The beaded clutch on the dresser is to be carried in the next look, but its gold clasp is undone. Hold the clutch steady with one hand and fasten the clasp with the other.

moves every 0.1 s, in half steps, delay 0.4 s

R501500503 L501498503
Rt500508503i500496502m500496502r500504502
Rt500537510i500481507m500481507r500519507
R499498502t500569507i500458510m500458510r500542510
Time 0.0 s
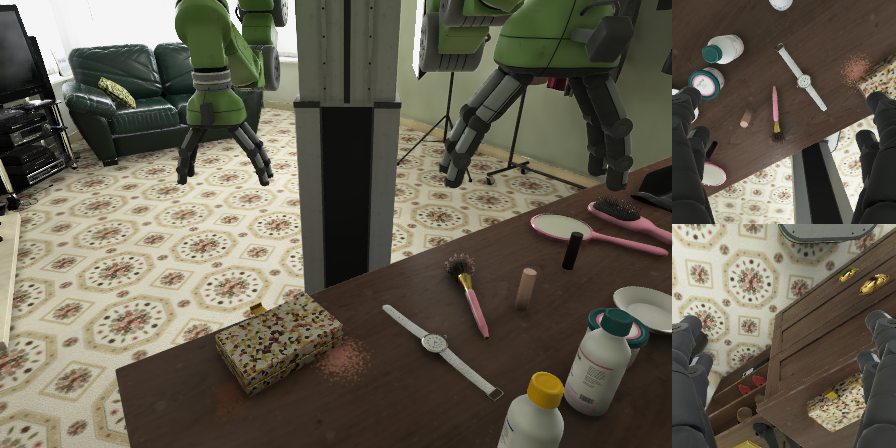C527 R449567427500600500600500493126t518426647i518574647m482574647r482426647e454532499 L545534347500600500400500507126t518574647i518426647m482426647r482574647e549495421

Rt500590489i500447507m500447507r500553507
Rt500576476i500452502m500452502r500548502
Rt500544479i500471499m500471499r500529499
Ri500490499m500492500r500508500
Rt499516488i500482497m500498499r500502499
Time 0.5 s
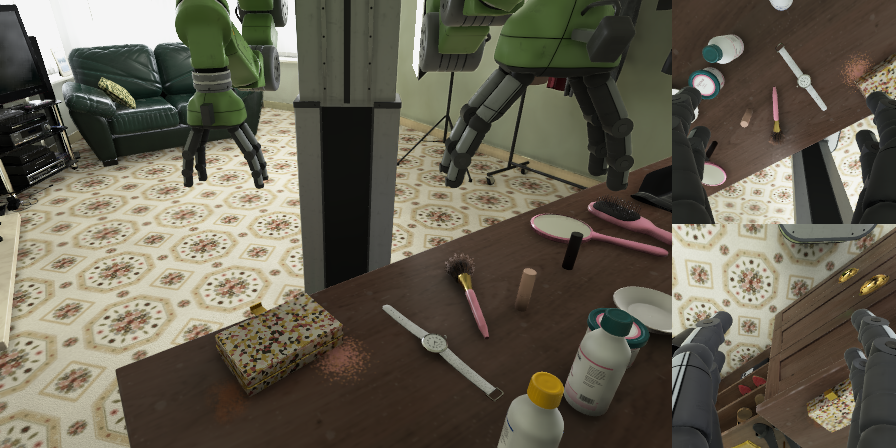C527 R449567427500600500600500493078t518462657i518556653m482556653r482444653e454532499 L545534347500600500400500507126t518574647i518426647m482426647r482574647e549495421

Rt495504495i500471488m500495491r500505491
Rt488490500i500474474m500491474r500509474
Rt484479502i500482457m500499459r500501459
Rt487481501i500484459m500503464r500497464
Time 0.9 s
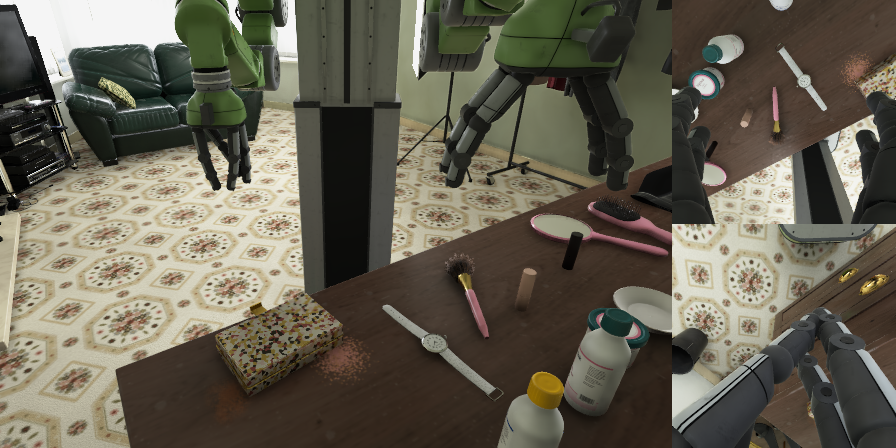C527 R449567427500600500600500493000t518523644i518532658m482514657r482486657e454532499 L545534347500600500400500507126t518574647i518426647m482426647r482574647e549495421

Rt495488500i500495473m500505476r500495476
Rt497494500i500505494m500502492r500498492
Ri500504497m500503497r500497497
Rt499500500i500502497m500502498r500499497
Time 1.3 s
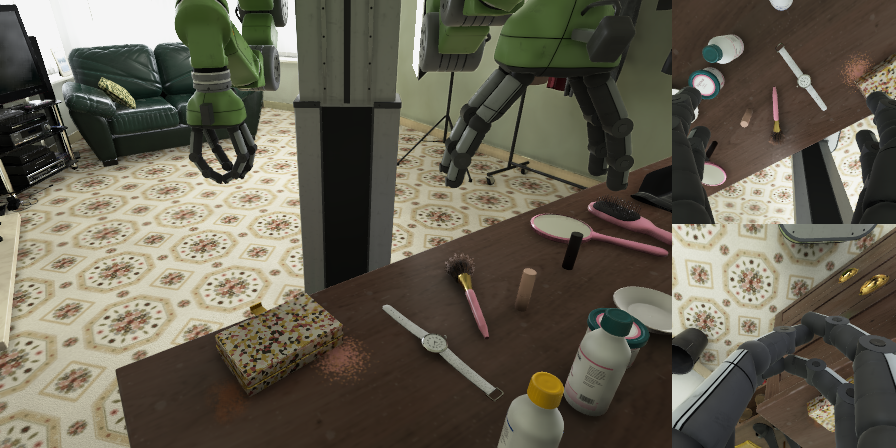C527 R449567427500600500600500493000t506512644i518515638m482506634r482494634e454532499 L545534347500600500400500507126t518574647i518426647m482426647r482574647e549495421

R502500496498502499500t500501500 L490500507497502501500
R502500486499508497500t500500501i500499498 L474500512497508501500
R505500469499516493500t500500501m500500499 L449504525495516502500
R507500451501524489500t501502500i500499499 L422510535491524505500
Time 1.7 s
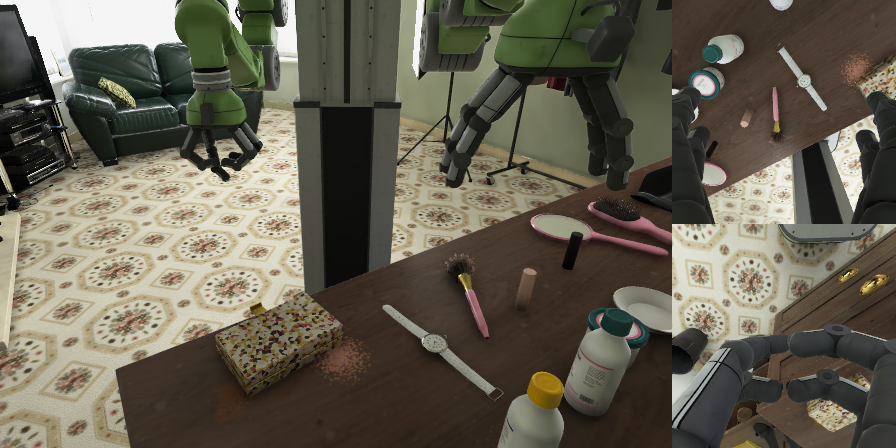C527 R449567427500600500600500493000t500498646i518512612m482510611r482490611e454532499 L545534347500600500400500507126t518574647i518426647m482426647r482574647e549495421

R510502441499528488500t500501500 L408522541489528506500
R511504439497528488500 L406532542489530506500
R511510439498530486500e495516467 L411542540490530507500e475546544
R511512439498530486500e496500474 L417552537490530507500e479548541
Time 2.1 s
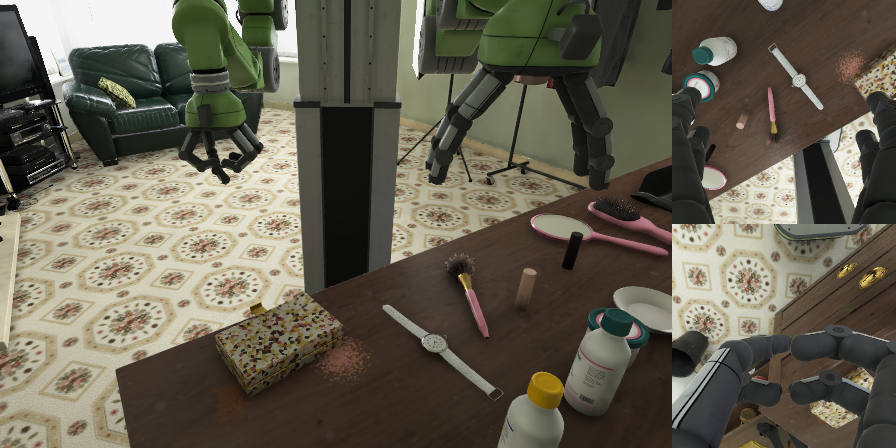C527 R450567422503600500599497485000t500499646i518512609m482511608r482489608e454532492 L538535351499600497401499515126t518574647i518426647m482426647r482574647e545499426

R512514440497530488500 L422562535490528508500
R512518440497530488500 L428572533490530508500
R510522441497530488500 L436578530490530508500
R509528442497530488500 L441584528489530506500
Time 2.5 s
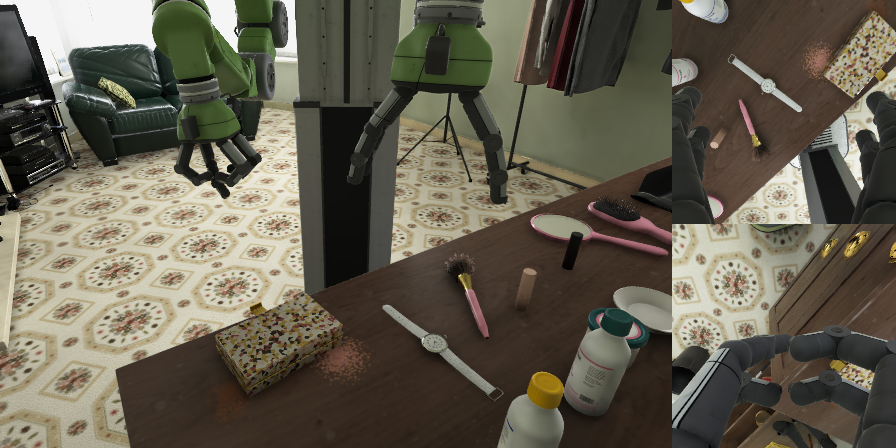C527 R452568411511599498594489467000t500500646i518511609m482511608r482489608e453534484 L521541358494599490406498534126t518574647i518426647m482426647r482574647e541507434

R509532447497530488500 L446588526489528506500
R510534450498530486500 L452592522488530508500
R510538454497530488500 L460594521490530508500
R508542458497530488500 L465592519490528508500
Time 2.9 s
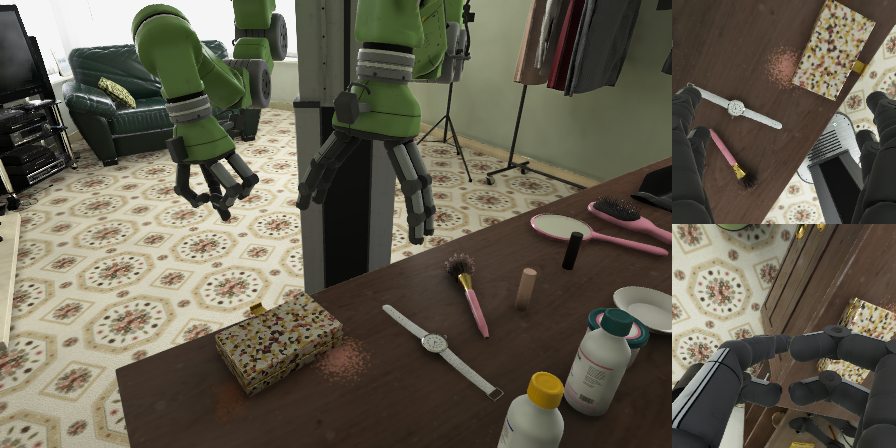C527 R454572398519598494583480448000t500500646i518511609m482511608r482489608e451537474 L505556364486598485415497553126t518574647i518426647m482426647r482574647e538520442

R508536468496524489500 L474576514490522507500
R505524480497516492500 L484552510492516503500
R503514493497510497500 L493526506495508502500
R503506499
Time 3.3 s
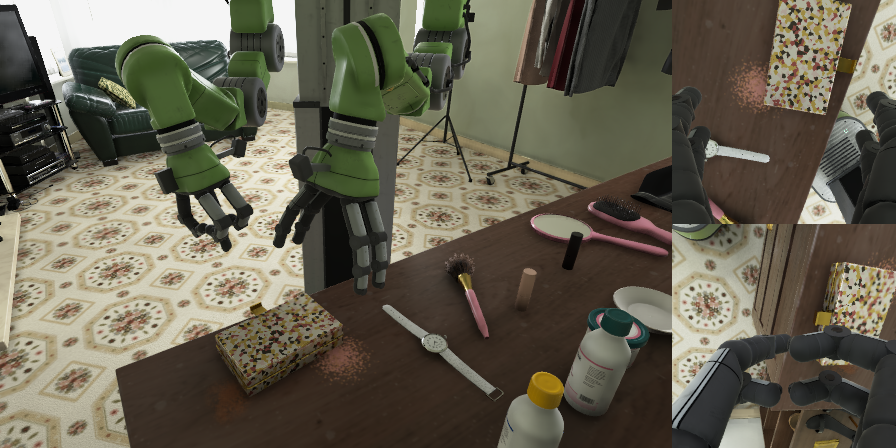C527 R457581385527596488566473430000t500500646i518511609m482511608r482489608e450546465 L493578369478595481431498572126t518574647i518426647m482426647r482574647e538535451

hold
Re498514490 L502498501
hold
hold
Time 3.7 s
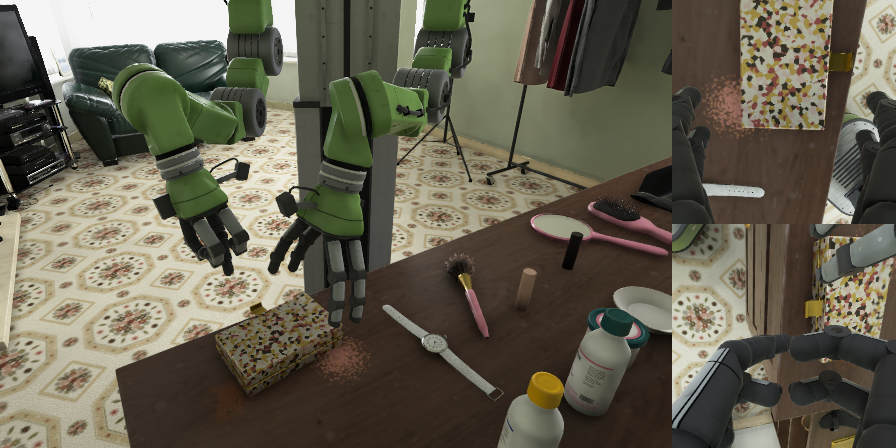C527 R457586381530594484557469424000t500500646i518511609m482511608r482489608e450548464 L489587370474594479438500579126t518574647i518426647m482426647r482574647e538538453

hold
hold
hold
R500496504 L503496503
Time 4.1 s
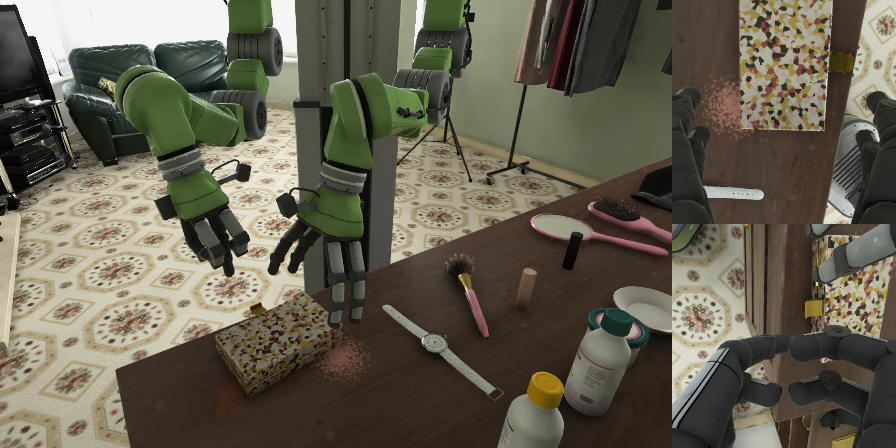C527 R458586381530594484557469424000t500500646i518511609m482511608r482489608e450549464 L489587370473594478438500579126t518574647i518426647m482426647r482574647e538538453

hold
hold
L501498503
hold
L499506502t500497500i500503500m500503500r500496500
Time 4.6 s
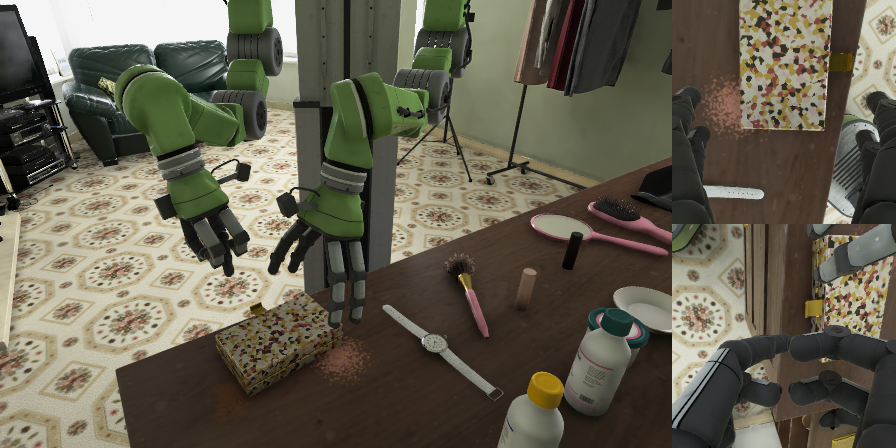C527 R457586381530594484557469424000t500500646i518511609m482511608r482489608e450549465 L490587370473594478438500579126t518574647i518426647m482426647r482574647e538538453

L498534499t500491500i500509500m500509500r500491500
L496560498t500493501i500507502m500507502r500493502
R501500503 L495568497t500482504i500527505m500527505r500473505
L495558497t500499499i500502499m500502499r500497499
L498534499t500502498
Lt500505497i500487496m500487496r500512496
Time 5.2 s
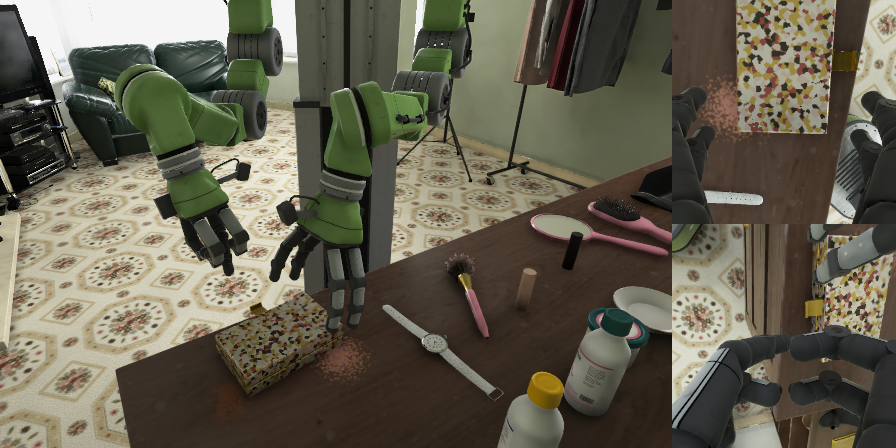C527 R457585381530594484557469424000t500500646i518511609m482511608r482489608e450549465 L489594370473594479438500579117t518567647i518433647m482433647r482567647e538540453

Lt500489502i500516501m500516501r500485501
Lt500499500i500500499m500500499r500502500
R502498501 Lt500496499i500500499m500500499r500498499
Lt500494499i500495499m500500499r500498499
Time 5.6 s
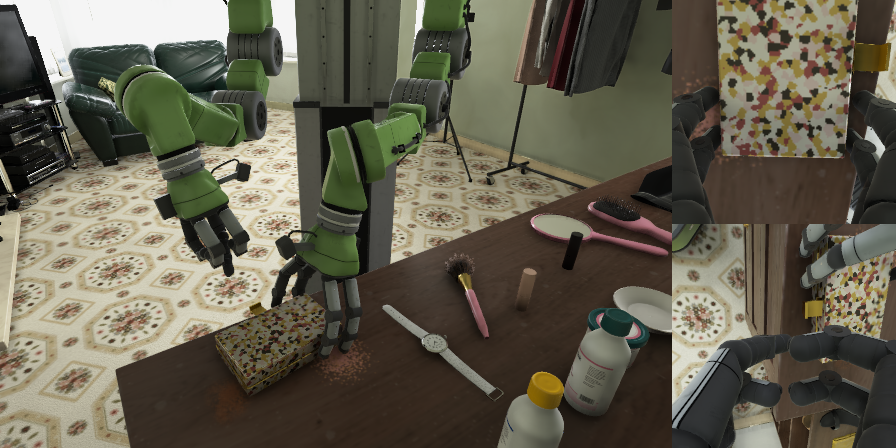C527 R457586381530594484557469424000t500500646i518511609m482511608r482489608e450549465 L488602369473594479438500579110t518564647i518438647m482438647r482560647e538542453

Lt500490499i500498499m500509499r500491499
Lt500492500m500511500r500490500
R501498503 Lt500500501i500509501m500506501r500493501
Lt500484500i500533500m500528500r500472500
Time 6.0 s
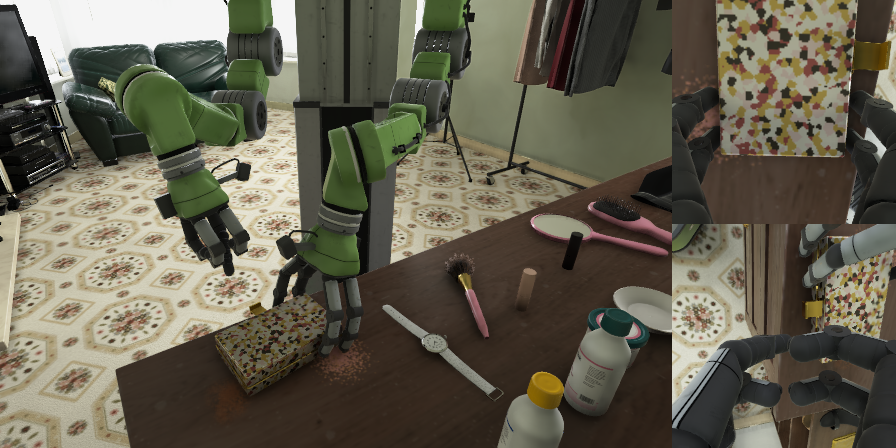C527 R458586381530594484557469424000t500500646i518511609m482511608r482489608e450549465 L488602369473594479438500578102t518558647i518440647m482440647r482559647e538542453

Lt500467496i500554492m500549492r500452492
L500500500t500461493i500555488m500556487r500444487
hold
hold
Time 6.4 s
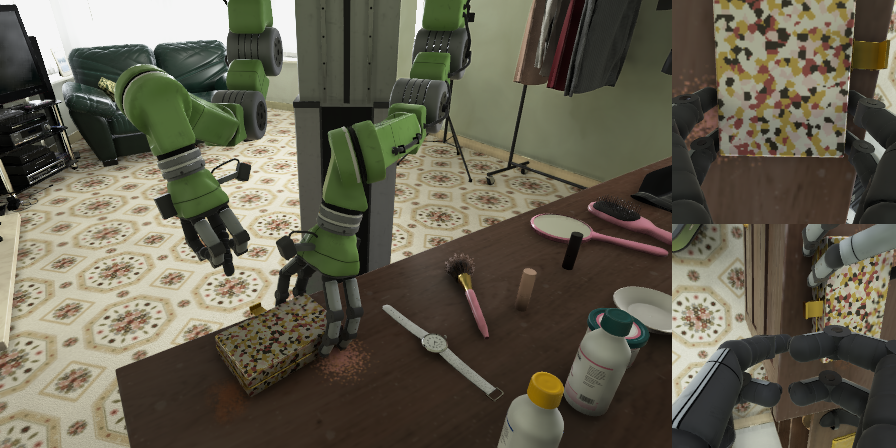C527 R458586381530594484557469424000t500500646i518511609m482511608r482489608e450549465 L488602369473594479438500578092t518553647i518444647m482446647r482553647e538543453

Lr500446487
Lt500466495i500551490m500552489r500449489
Lt500469496i500546492m500548491r500453491
R502500501 Lt500472497i500541494m500543493r500458493
R509502495 Lt500474497i500539495m500541494r500460494
R518506489 Lt500475498i500538496m500539495r500462495
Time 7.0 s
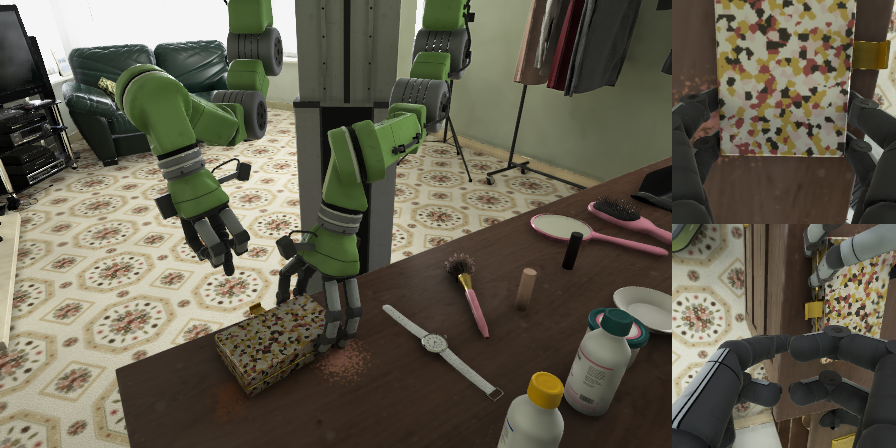C527 R458586381530594484557469424000t500500646i518511609m482511608r482489608e450549465 L488602369473594479438500578087t518551647i518448648m482448647r482551647e538542453

R529516480 Li500537496m500538496
R538524476500498500500 Li500536496r500463496
R536534475 Li500537496
R529536480 Lt500473498i500538496m500540495r500461495
R518530489 Lt500472497i500540495m500542494r500459494
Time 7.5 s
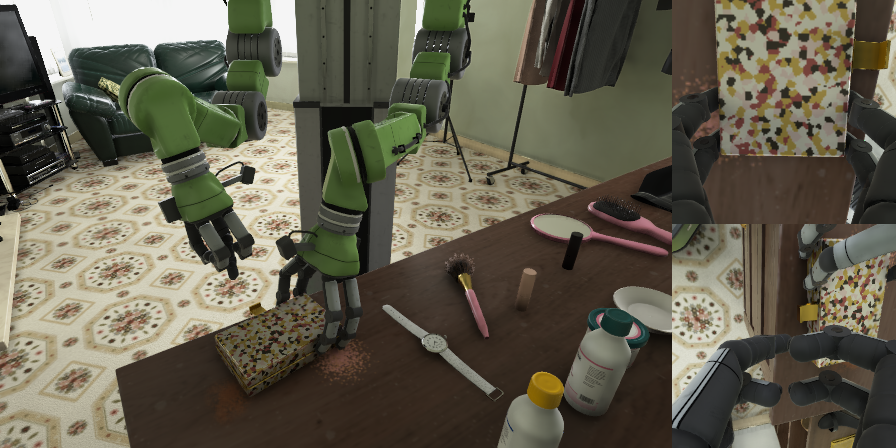C527 R460587380530594484557469424000t500500646i518511609m482511608r482489608e450549464 L488602369473594479438500579088t518551647i518448648m482448647r482551647e538542453

R506522496
R502520501 Lt500471497i500541494m500543494r500458493
R499522502
R499522502
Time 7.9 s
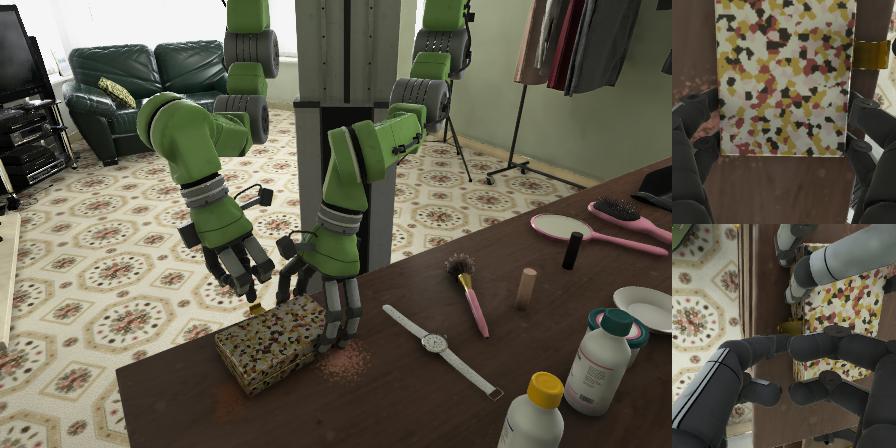C527 R467595374530594484558469424000t500500646i518511609m482511608r482489608e452551460 L488602369473594479438500579088t518551647i518448648m482448647r482551647e538542453

R502524501
R504522495 L498500504
R508520493 L497502505
R508518493t500498502 L497502507
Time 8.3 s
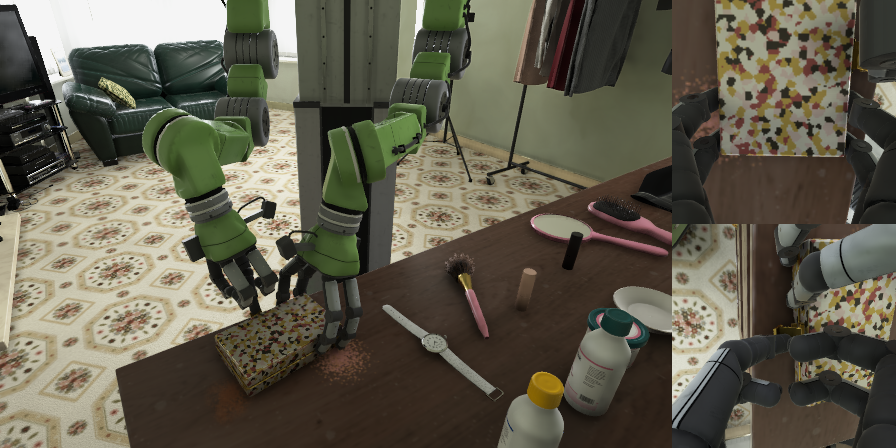C527 R467599374530594484557469424000t500500646i518511609m482511608r482489608e452552460 L488602369473594479438500579087t518551647i518448648m482448647r482551647e538542453

R510520492t500497502 L494504508
R510522492 L491506509
R511524490t500495503 L491506509502504501500i500545494m500546493
Rt500495504 L491506509i500547493m500548492
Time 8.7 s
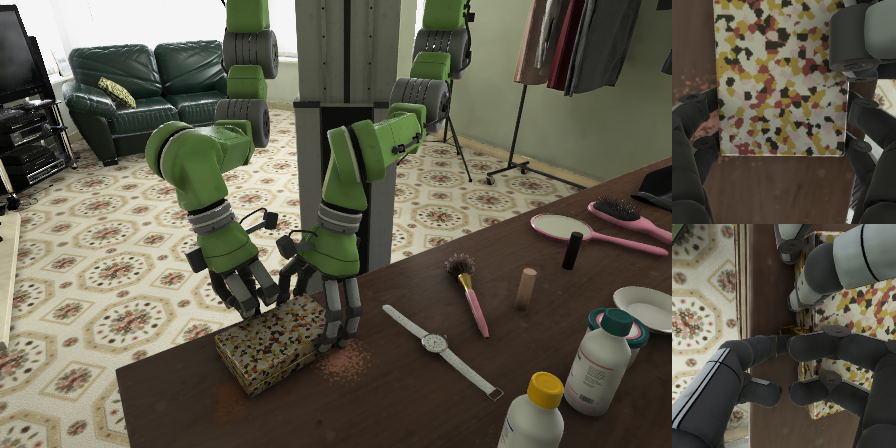C527 R468602373530594484557468424000t500502645i518511609m482511608r482489608e452552460 L488602369474594478438501578087t519551647i518447647m482447647r482551647e538542453

R508520497 L492506507m500547493
R501508507t500494504 L497504503i500547494r500459493
R492494516t500493505 L501502498t500476497
R485480524
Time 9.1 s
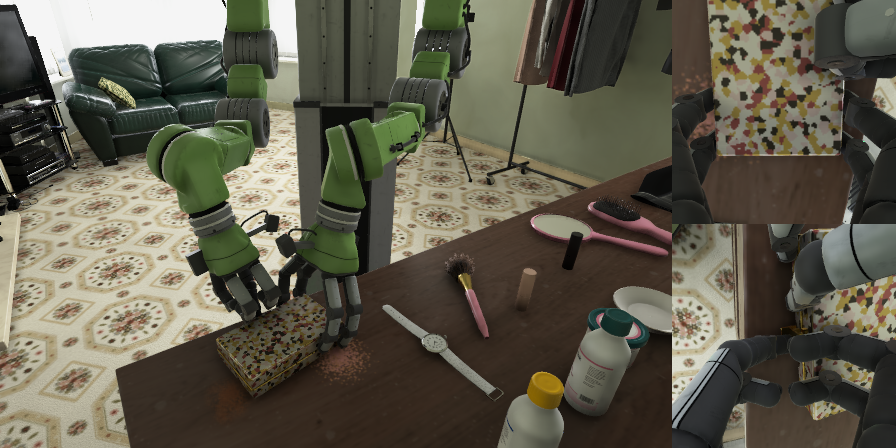C527 R468603372531594483557468424000t500503644i518511609m482511608r482489608e452552458 L488601370475594477436501577087t519548648i518444647m482445647r482548647e538543453

R479468530t500493504 Lt500474497i500544494m500545494
R477454527t500500499 Lt500472496i500544493r500456491
R474450523t500503498 Lt500471496i500546493m500546493r500455491
R474452519
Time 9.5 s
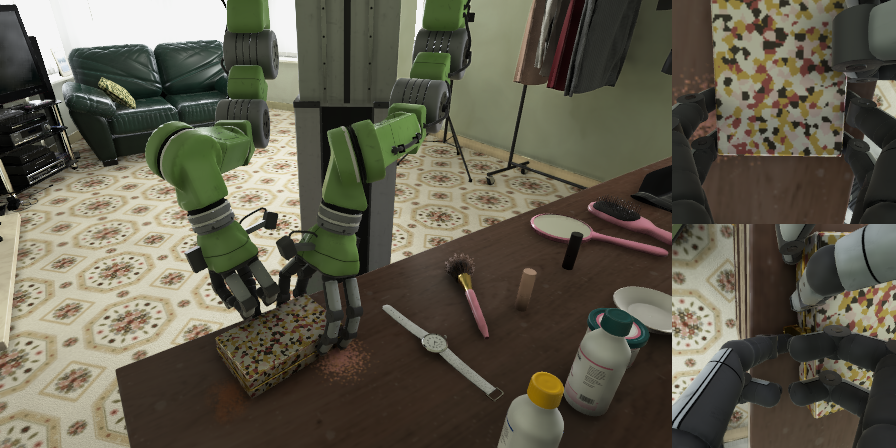C527 R467602374531594484557468424000t500500647i518511609m482511608r482489608e452553460 L488602369473594479437500578087t519550647i518446647m482446647r482550647e538542452

R473458516t500502499
R477466511
R483474508
R491486505
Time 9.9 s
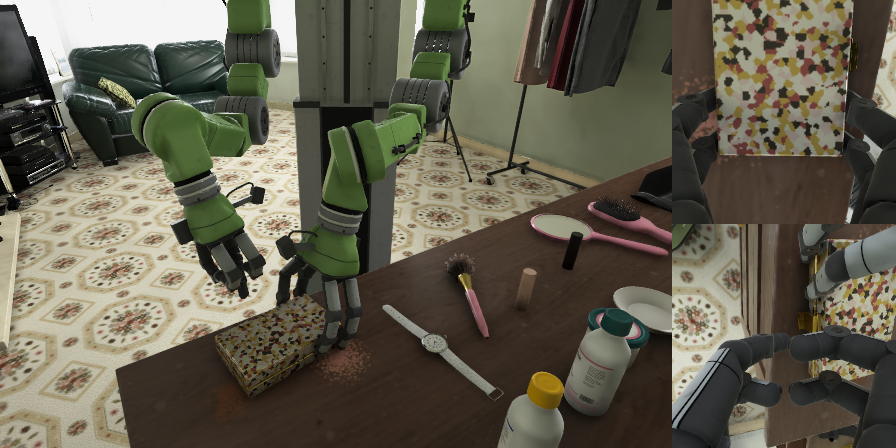C527 R461592379530594484557468424000t500499648i518511609m482511608r482489608e451551464 L488602369473594479438500579087t519549647i518446647m482446647r482550647e538542452

hold
hold
hold
hold
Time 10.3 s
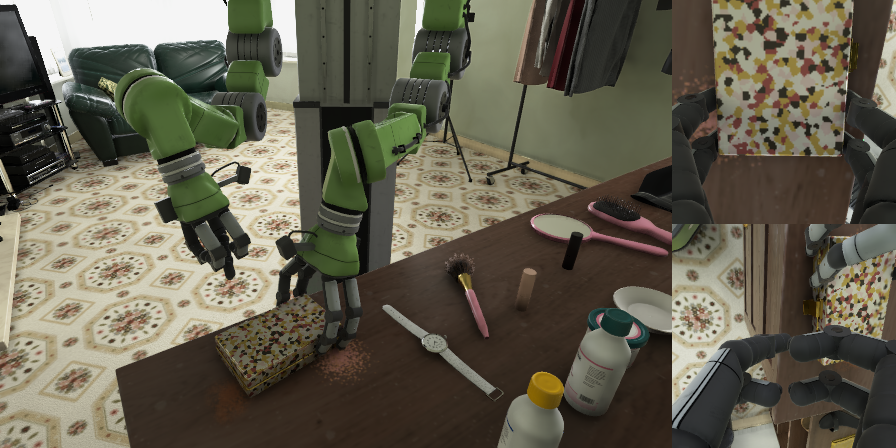C527 R457586381530594484557468424000t500500647i518511609m482511608r482489608e450550464 L488602369473594479438500579087t519549647i518446647m482446647r482550647e538542452

Lt500473497i500543494m500544494r500458492
Lt500487500i500521500m500522500r500479499
L502498501t500501500i500500501m500500501r500500501
Li500499500m500499500r500501500
Lt500501500i500499500m500499500r500501500
L501496503t500501500i500499500m500499500r500501500
L501492503t500503500i500498500m500498500r500503500
L501480503t500512500i500490500m500490500r500510500
L503462503t500516499i500485499m500486499r500515499
L507432508t500517499i500486499m500486499r500518499
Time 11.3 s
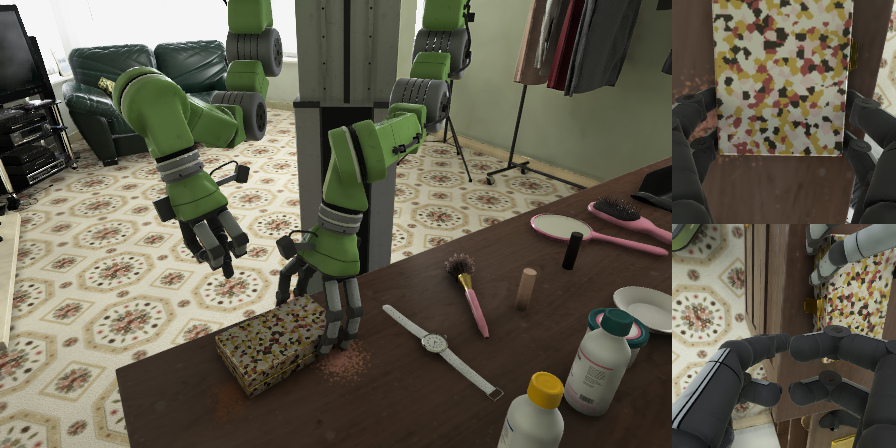C527 R457586381530594484557469424000t500500647i518511609m482511608r482489608e450550464 L488602369473594479438500579092t519552647i518443647m482444647r482552647e538542453

L511408509t500511499
L509398509
L510404507
L508426506
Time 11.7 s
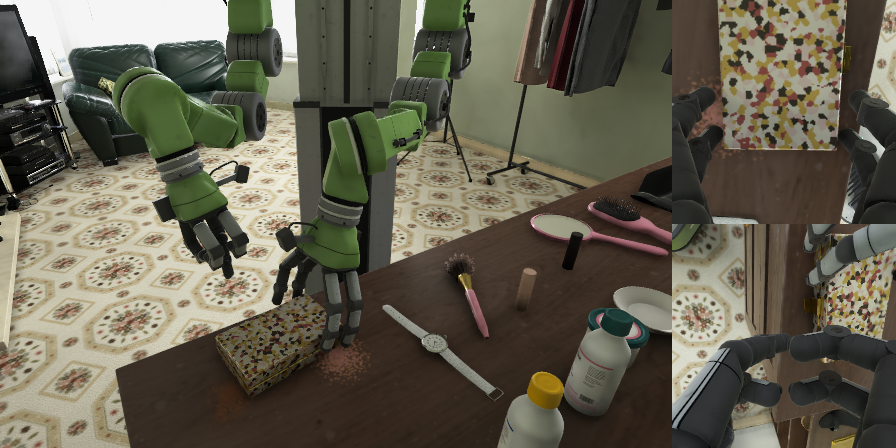C527 R457586381530594484557469424000t500500647i518511609m482511608r482489608e450550464 L489598370473594479438500579113t519563647i518434648m482435647r482561648e538542453

L506454505
L503478503
hold
hold
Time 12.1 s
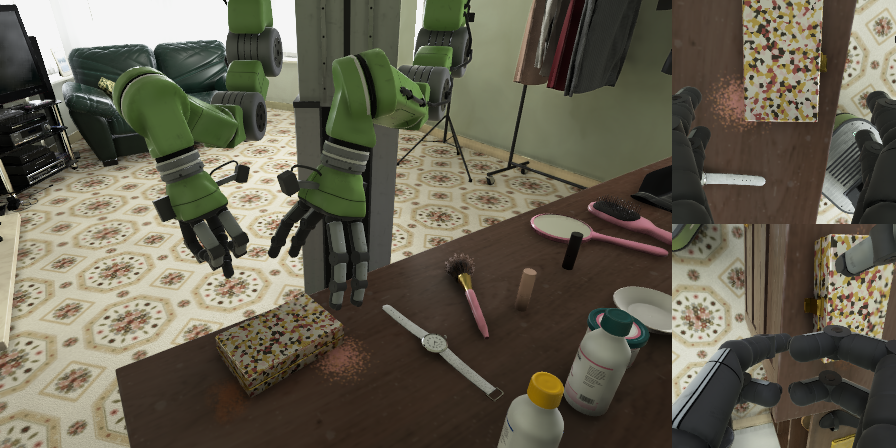C527 R457586381530594484557469424000t500500647i518511609m482511608r482489608e450550464 L490578371473594478438500579126t519574646i518426647m482426646r482574647e538536453

hold
hold
hold
hold
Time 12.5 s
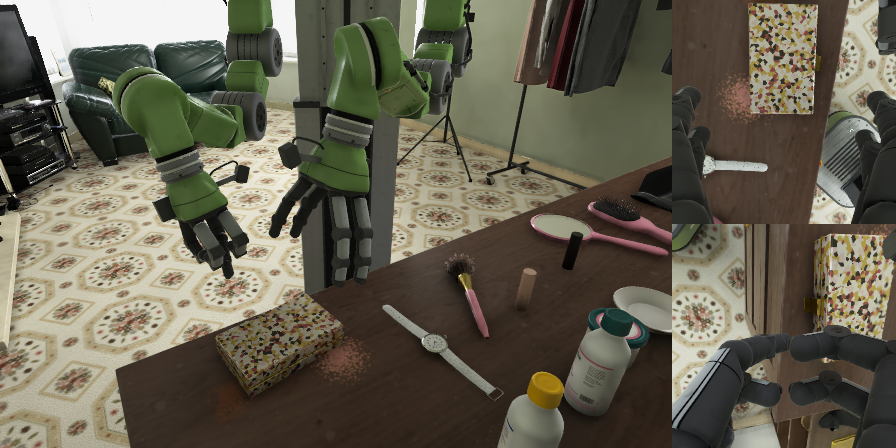C527 R457586381530594484557469424000t500500647i518511609m482511608r482489608e450550464 L491572372473594479438500579126t519574646i518426647m482426646r482574647e538534453

hold
hold
hold
hold
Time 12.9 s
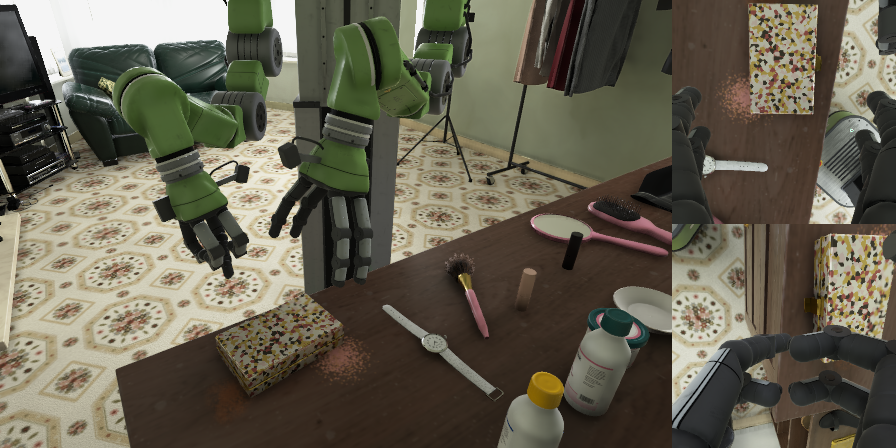C527 R457586381530594484557469424000t500500647i518511609m482511608r482489608e450550464 L491572372473594479438500579126t519574646i518426647m482426646r482574647e538534453

hold
hold
hold
hold
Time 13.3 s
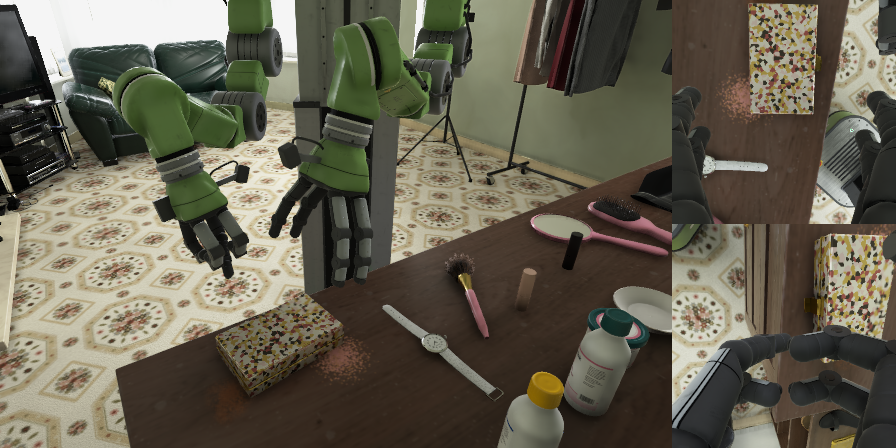C527 R457586381530594484557469424000t500500647i518511609m482511608r482489608e450550464 L491572371473594479438500579126t519574646i518426647m482426646r482574647e538534453

done
